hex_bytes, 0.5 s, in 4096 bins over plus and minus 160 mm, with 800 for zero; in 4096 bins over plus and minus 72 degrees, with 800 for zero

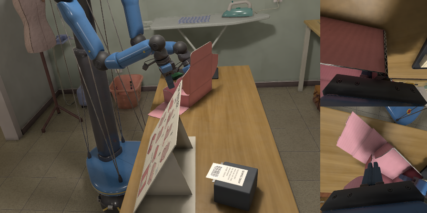R -8 632 1370, 20 98 5, -24 0 97, 4. L 152 725 1559, 42 85 -32, 60 0 80, 13. Base. Camera 749, -5 48 88, 100 10 0

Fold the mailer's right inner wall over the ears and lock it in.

B964D47937F77C5B83FFF7FB80F8038597FF7DDE38800800800
